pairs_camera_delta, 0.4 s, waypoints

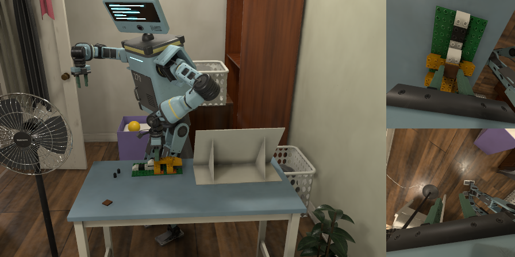R -701 -276 2047, 0 93 37, 66 -28 70, 41. L -185 147 1652, -1 93 37, -11 -37 92, 31. Base. Camera 828, 0 -93 -38

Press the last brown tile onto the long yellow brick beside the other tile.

R: position x=+0 y=+1 z=-1 rotation rx=-0.1 ry=+0.0 rz=+0.1 | L: position x=+0 y=+2 z=+1 rotation rx=+0.3 ry=+0.4 rz=-0.3 grip=+15 | base forward=+0 left=+0 turn_left=+0.0
